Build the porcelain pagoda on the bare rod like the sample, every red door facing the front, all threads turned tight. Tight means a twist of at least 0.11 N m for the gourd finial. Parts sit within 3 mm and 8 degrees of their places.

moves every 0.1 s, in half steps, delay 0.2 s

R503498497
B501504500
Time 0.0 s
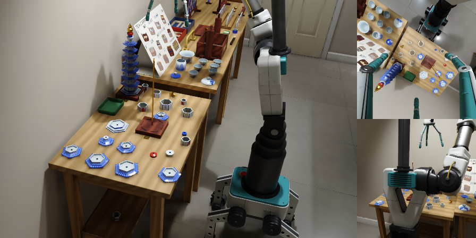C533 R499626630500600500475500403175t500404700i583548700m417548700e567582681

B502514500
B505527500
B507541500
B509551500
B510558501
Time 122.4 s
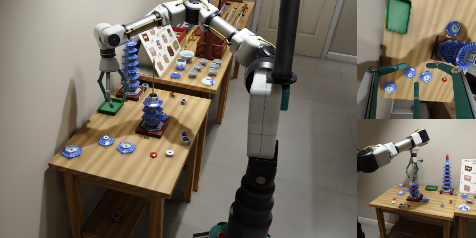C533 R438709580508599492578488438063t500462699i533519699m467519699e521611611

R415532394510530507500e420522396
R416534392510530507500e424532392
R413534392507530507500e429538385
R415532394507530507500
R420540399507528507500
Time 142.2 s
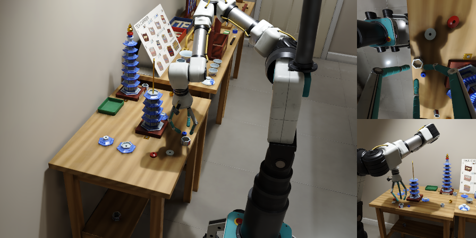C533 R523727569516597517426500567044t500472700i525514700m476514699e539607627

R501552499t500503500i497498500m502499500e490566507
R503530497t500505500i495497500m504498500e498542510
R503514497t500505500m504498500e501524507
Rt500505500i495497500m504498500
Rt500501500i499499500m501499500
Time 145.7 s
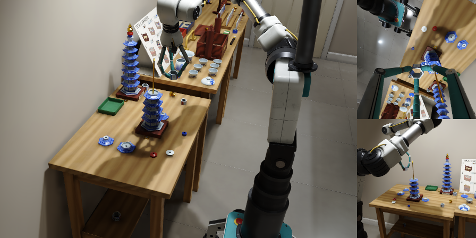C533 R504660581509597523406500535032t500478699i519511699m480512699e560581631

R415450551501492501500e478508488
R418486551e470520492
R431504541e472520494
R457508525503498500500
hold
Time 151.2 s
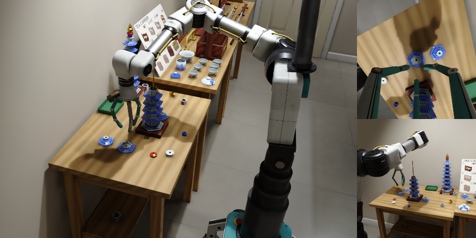C533 R461722556501600501473499596045t500471699i525514699m475514699e526616611

R500524494e494514494
Re500510503
hold
hold
hold
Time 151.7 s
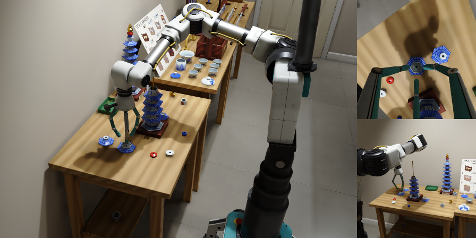C533 R460728555500600500479500598045t500471699i525514699m475514699e524619610

hold
hold
hold
R500498500
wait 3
R504524499
R504548499
R504560499500502500500
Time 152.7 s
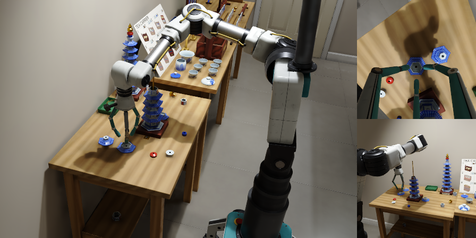C533 R460729556500600500478500598045t500471699i525514699m475514699e524620611

R503552497e493530493
R501532499
R503516497
hold
Rt500502500i498499500m502499500
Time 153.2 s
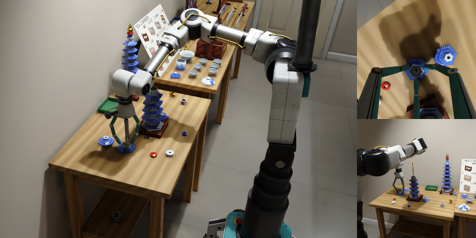C533 R460738556500600500479500598045t500471699i525514699m475514699e523625609

Rt500504500i496498500m504498500
Ri496498500
Rt500504500i496498500m504498500
Rt500499500i499500500m504498500
Rt500501500i497498499m503498499
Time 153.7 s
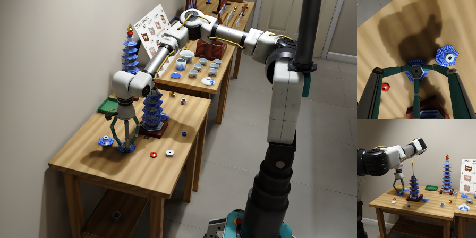C533 R460739556500600500479500598037t500475699i522513700m479513700e523625609

Rt500506498i491495497m507495497
R501498499i492496498m507496498
Rt500505499
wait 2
R501480499
R501460499
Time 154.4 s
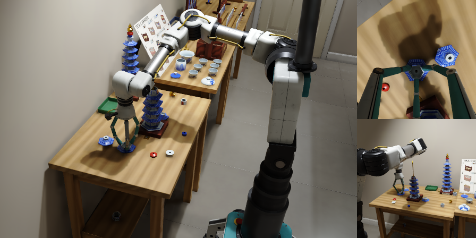C533 R460739556500600500479500598036t500475699i521512699m479512699e523625609

R503430500
R506408503
R510388510t500506499i492495498m509496498e522438520
R512376516500498500500t500507498i491494497m510495497e529430525
R519370523i490494497
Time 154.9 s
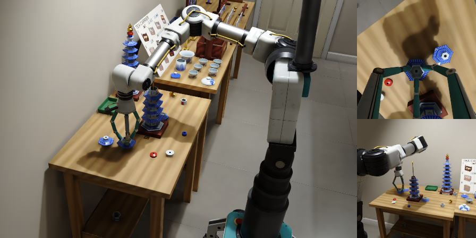C533 R461725556500600500479500598036t500475699i521512699m479512699e526618612

R521366527
R523366530
R523366530e542436526
R523364530501498499500
R523364530
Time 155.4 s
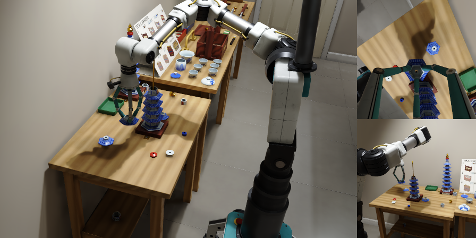C533 R464699562500600500479500598035t500476699i521512699m480512699e534603619

R523364530
R522364529
R522364529500498500500e542448512
R522362526
R521362527i489495497
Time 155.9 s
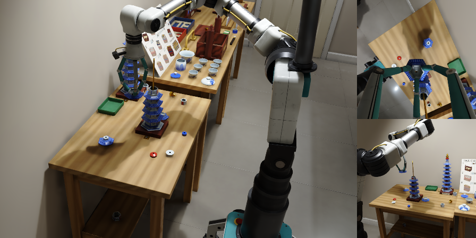C533 R469672569500600500477500597035t500476699i521512699m480512699e543592623

R523366530
R534390547
R547418566e556480538
R558456583e565496557
R560484589e569508564
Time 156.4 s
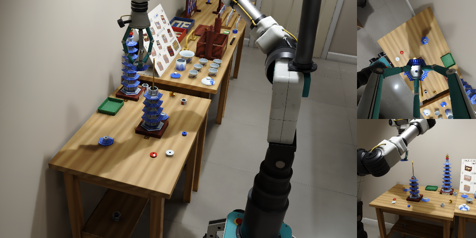C533 R475648577500600500477500597035t500476699i520512699m480512699e553584626

R555504578
R543510562501498499500
R527508537
hold
hold
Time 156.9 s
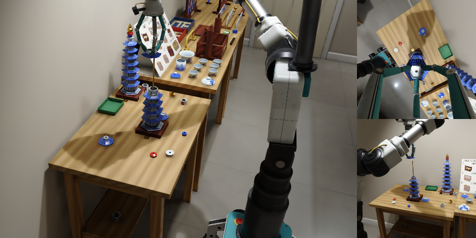C533 R484647593500600500476500597035t500476699i520512699m480512699e564586637

R503498497
hold
hold
R502510496501502501500
R503522494
R503534494
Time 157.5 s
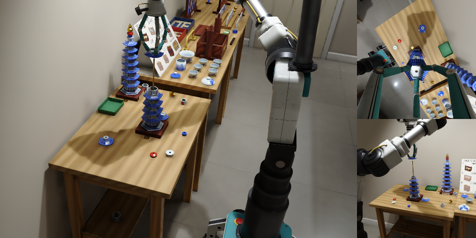C533 R485648593500600500476500597035t500476699i520512699m480512699e565586637

R502544496
R500564497
R501586499e494534517
R503608497e493540518
R503620497e490544518
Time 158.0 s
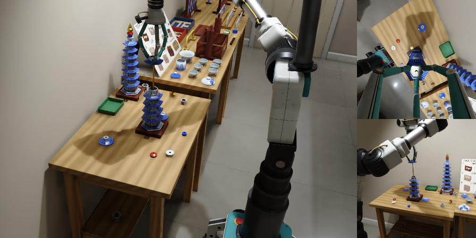C533 R485661593500600501477499597035t500476699i520512699m480512699e564590639

R503620497
R503610497
R503586497
R503560497
R503532497
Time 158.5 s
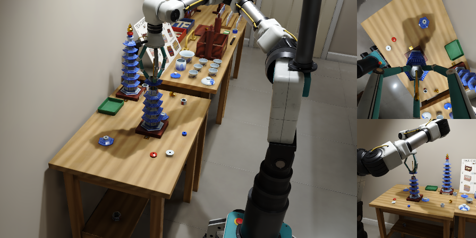C533 R485683593500600501477499597035t500476699i520512699m480512699e562599643

Rt500505499i492496498m508497498
Rt500502499i497499499m503499499
Rt500499500i501500500m499500500
Rt500499500i501501500m499500500
Rt500498500i501501500m498501500
Rt500497500i502501500m498501500
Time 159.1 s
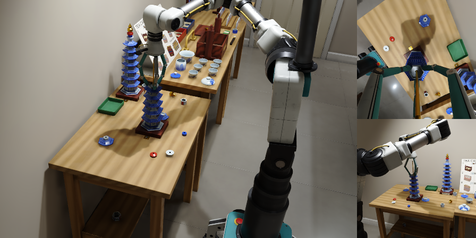C533 R485686593499600501477499597040t500474699i522514700m477513699e561601643

Ri502501500m498501500
Ri503501500m498501500
Rt500499501
hold
Rm499500500
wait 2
R500468497
R500434497t500503500i498498500m502499500
R502394496t500504499i496497499m504498499e514458489
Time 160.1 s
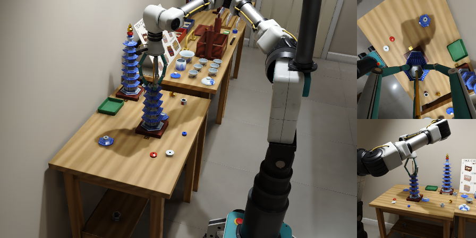C533 R485684593499600501477499597046t500471700i525515700m475515699e561601643

R503372497t500508498i490494498m510494498e515448483
R502356496t500501500i499499500m501500500
R501354501t500498501i502502501
R499372525503492500500i504503501
R497398555503482500500
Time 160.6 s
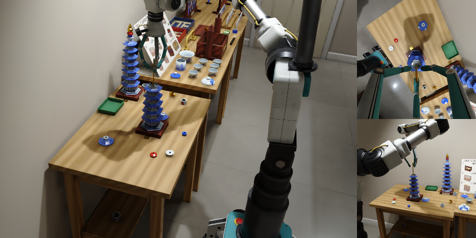C533 R485658594499600501477499597038t500475699i522513699m478513699e564591640

R497434592503472500500t500499500e528504518
R493466620504464502500e532522530
R493486637504458502500e533530535
R493496643506456503500
R491498644506454503500
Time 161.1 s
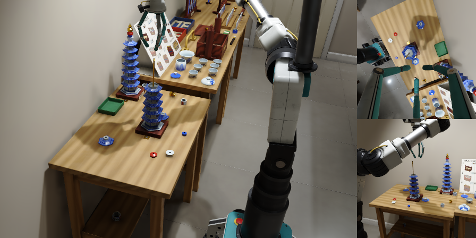C533 R484648612498600502459497591040t500474699i522513699m478513699e570591643

R493498646507454502500
R491498644507454502500e515532522
R491498644507454502500e510526516
R491498644507454502500e504518510
R493502643507454502500
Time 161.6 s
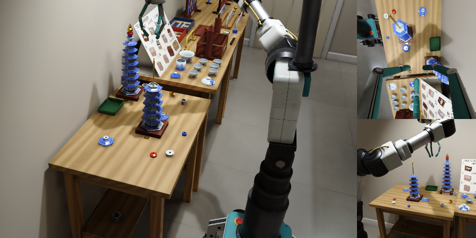C533 R481648645495600504430494571040t500473699i522513699m478513699e574598648

R493524634508448500500
R493552620510444502500
R495588596510442502500
R498614571510442502500e511558526
R500630544511444500500e516560526
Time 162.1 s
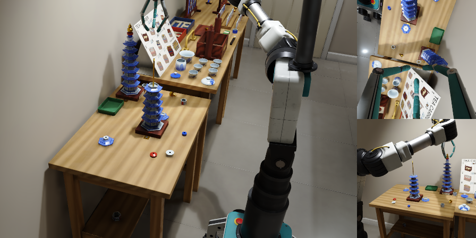C533 R480655669493600506411491544040t500473699i522513699m478513699e574604651

R502638526510448499500e518554522
R501642510508450500500
R503644503508452500500
R503646500508454500500
R503646497508454500500e505552511
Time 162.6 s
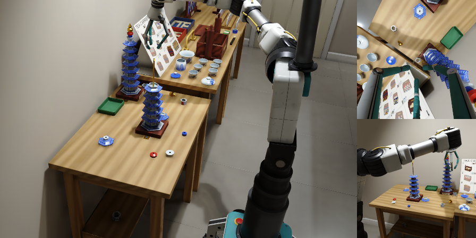C533 R479684676491599510401490507040t500473699i522513699m478513699e578615656

R504646496507456499500
R502644496507456499500
R500638500507462499500
R496628504506468500500
R491606508504478502500e475538494
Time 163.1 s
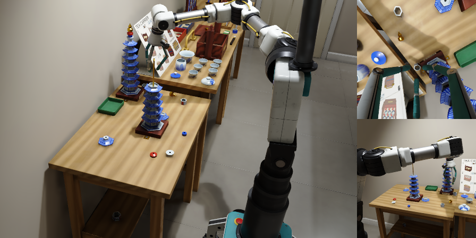C533 R479714676489599512403492476040t500473699i522513699m478513699e579626657

R488580511503486500500
R491548508
hold
hold
hold
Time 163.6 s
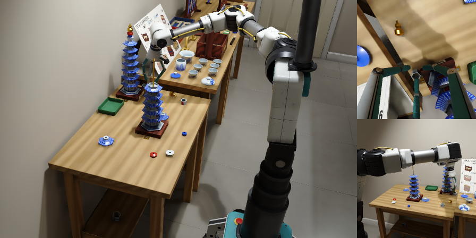C533 R477730678488599512406493466040t500473699i522513699m478513699e574631656

hold
R497514503
R494530506
R491544508
R493546507
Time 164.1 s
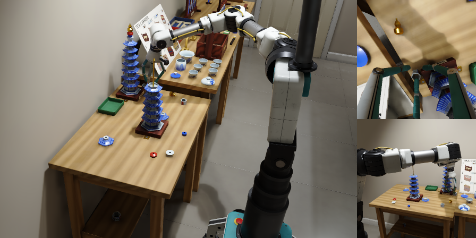C533 R477732679488599512406493466040t500473699i522513699m478513699e573632656

R497540503
R503530500
R513518496
R526506492
R536500488
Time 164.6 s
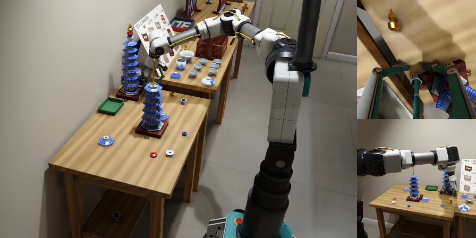C533 R476741680488599512406493466040t500473699i522513699m478513699e571636655

R541498485
R539498480e531494512
R534498475i501499500
R529496467
R523498461
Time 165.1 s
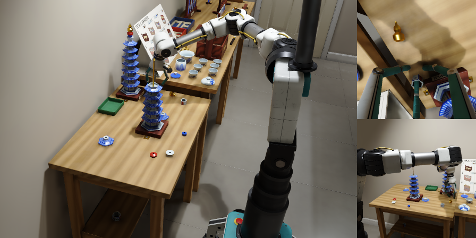C533 R484741677488598512406492466039t500474699i522513699m478513699e578635658

R521498458
R519496457i502500501
R519496457
R518496461
R512488475
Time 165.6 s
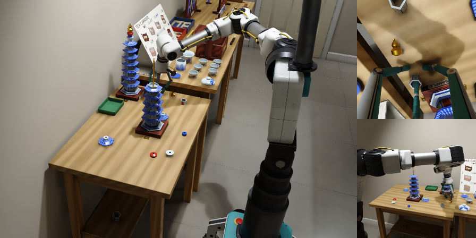C533 R487741669488598512406493466039t500474699i522513699m478513699e582634659

R505478487i501500500
R500466497t500501500m500499500
R499460499500502500500i499500500
R497464503497514500500
R493470507493530498500i499500500e483486494
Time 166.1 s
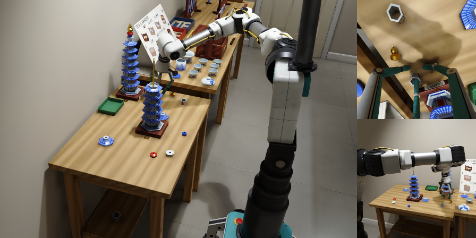C533 R488737667488598512406492466039t500474699i523513700m477513699e584633659

R488472511489550497500
R481470512486564497500
R480468514485574495500
R481468515485576495500
R481468515485576493500
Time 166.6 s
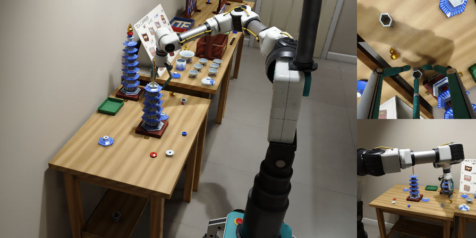C533 R485731669494600507400493506039t500474699i522513700m477513699e580631658

R483470514487572493500e451490481
R486484511490558493500e455498482
R490498507494542494500e464504485
R497504503497524497500e478508491
hold
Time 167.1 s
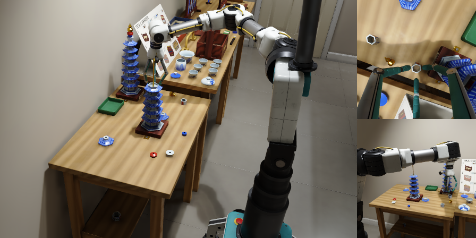C533 R483728672500600501412500547039t500474699i522513700m477513699e572630655

hold
R503498497
hold
hold
R506496500500486503500
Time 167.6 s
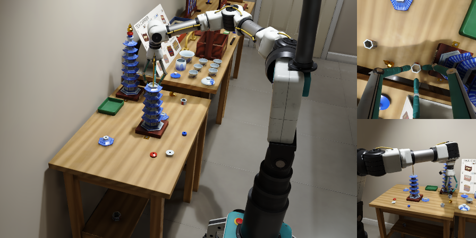C533 R482728672500600500413500549039t500474699i522513700m477513699e571630655

R508496500500470508500
R514496500500452514500
R517496500501438518500
R518496502504430521500
R520498503505428523500e563504520
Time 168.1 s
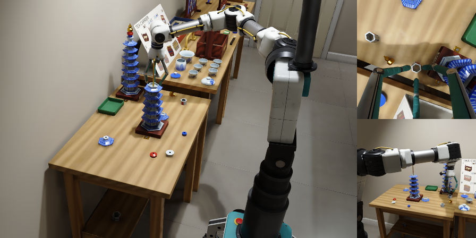C533 R484728672494600500404494529039t500474699i522513700m477513699e577631657

R518500502507428524500
R513506502508432523500
R501530499507448516500
R489550497
R486554497501486504500
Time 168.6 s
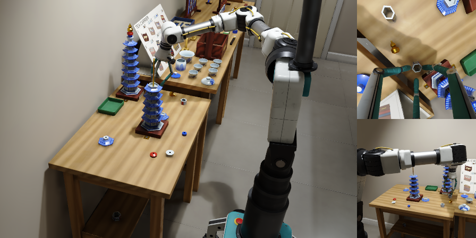C533 R485731673479598498405479479039t500474699i522513700m477513699e589633660

R490546496t500502500i497499500m502499500
R497526497t500505500i495497500m504498500
R500510497501500501500
Rt500505500i495497500m504498500
Rt500501500i498499499m501500500
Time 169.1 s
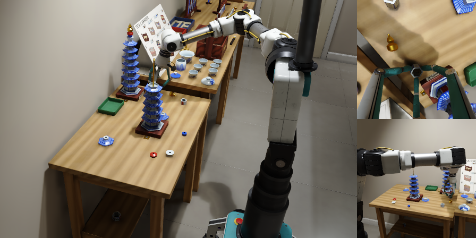C533 R483738673478597497406478475031t500479699i519511700m480511699e586636660

Rt500504498i493496497m506497498
Rt500508497i488493495m511493496
Rt500510497i486491495m514492495
hold
hold
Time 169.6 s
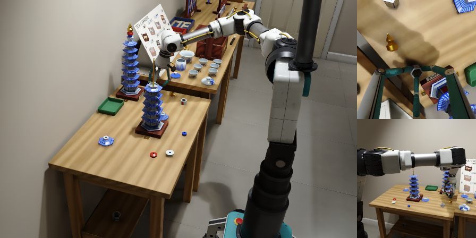C533 R483739673477597497406478475028t500480699i517510699m482510699e586636660

R506480497
R511462497
R524434496500498500500
R533412491501492499500
R530394474503480497500e538472508
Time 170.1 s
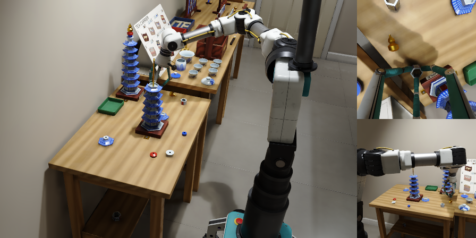C533 R485734673478597497406478475028t500480699i517510699m482510699e589635660

R521388452503466494500e520466503
R507386432503454494500
R499384421503446494500
R495384414503442494500
R492384411502440493500
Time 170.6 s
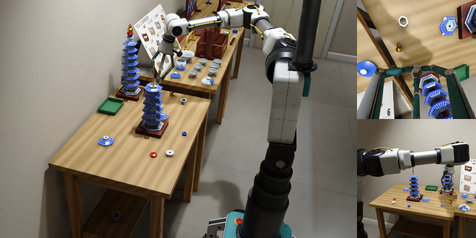C533 R488710662481598494416481450028t500480699i517510699m482510699e594628661

R491384409502440493500e465460489
R491384409500440494500e461456488
R492384411500440497500e461456485
R493384412500438497500e458456482
R495386414499438499500
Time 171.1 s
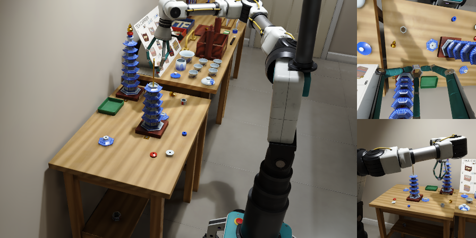C533 R486687644488599489443484419028t500480699i517510699m482510699e588620659

R495384414497438497500i486493496
R498384414496440498500
R498384411496440498500
R496384412494440500500e454452469
R498386411493440501500e451450466
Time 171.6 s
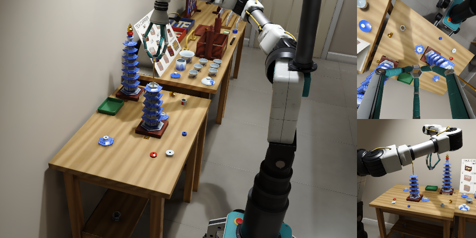C533 R485666628495599484478483404028t500480699i517510699m482510699e579611655

R498392408493442501500e454450464
R501406400493448501500
R501438391494460503500
R502470387496472501500
R505496398
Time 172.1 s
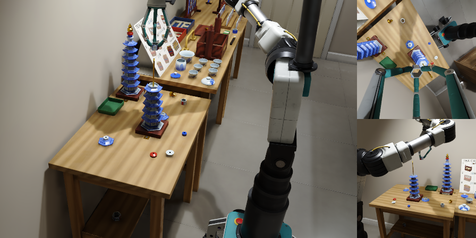C533 R485647609501598479516479404028t500480699i517510699m482510699e569602648

R505508418e482492487
R504508446e490496493
R503504472500498500500
hold
hold
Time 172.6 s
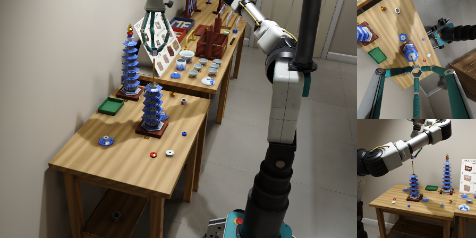C533 R485647593502597478523478405028t500480699i517510699m482510699e565600645

hold
R504518499501500501500
R503542500504500502500
R503578500
R501606499e505544520
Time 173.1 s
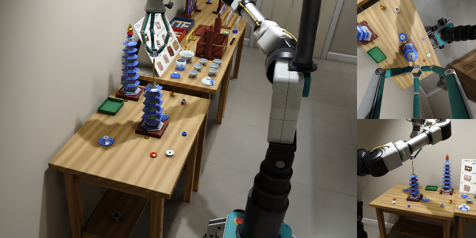C533 R485650593502598479524479405028t500480699i517510699m482510699e565601645

R503626497e502550520
R503630497e505552520
R503616497
R503592497
R503564497
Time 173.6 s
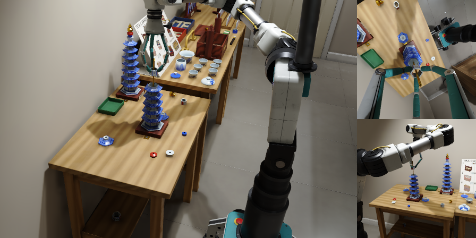C533 R485674594502598480523480405028t500480699i517510699m482510699e566610649

R503540497
R503520497
Rt500507498i490494497m510494497
Rt500502499i497498499m503498499
Rt500499500i501500500m499500500
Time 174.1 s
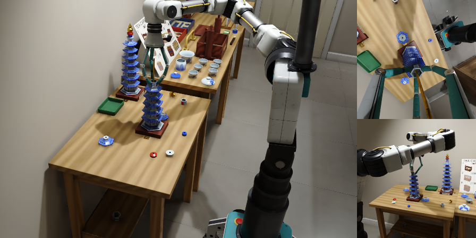C533 R485683594502598479524480405028t500480699i517510699m481510699e566614650

R500500497t500499500i501501500m499501500
Rt500498500i501501500m499501500
Ri501501500m499501500
hold
Rt500499500i502501500
Ri502501500
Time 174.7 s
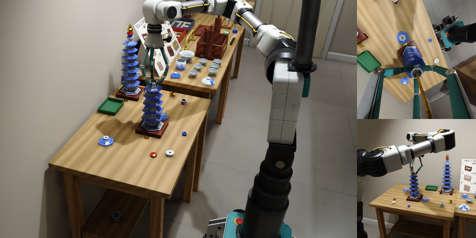C533 R485683594502598479523480405035t500477699i521513699m479512699e566615650

Rt500498501
Ri501500500
Rm499501501
hold
R503480497
R503452497
R501416499t500498500i502501500m499501500e500466492
R500386497501500499500e496452484
R500364497e496448482
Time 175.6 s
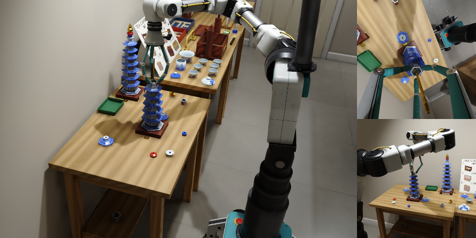C533 R485677594502598479523480405038t500474700i522513700m478513700e566612650

R502356496e495442477
R510370516501502499500
R523398550504506499500
R535448580507510499500
R540498603510512499500
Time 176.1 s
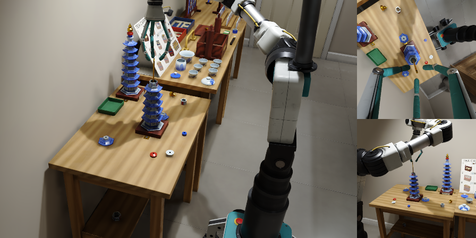C533 R487650598502598481522481404041t500473700i523514700m477514700e567602647

R539550598510514499500e560534539
R532590580511516497500
R523616556511516497500
R516632534513516499500
R510638519511516500500e519550520
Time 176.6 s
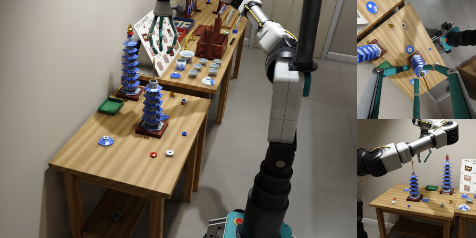C533 R493661615502599487512487402041t500473700i523514700m477514700e577608653

R508642506511514500500
R506642500510514502500
R504644496508514500500
R502644496508514500500e491550505
R502644496510512502500e489544503
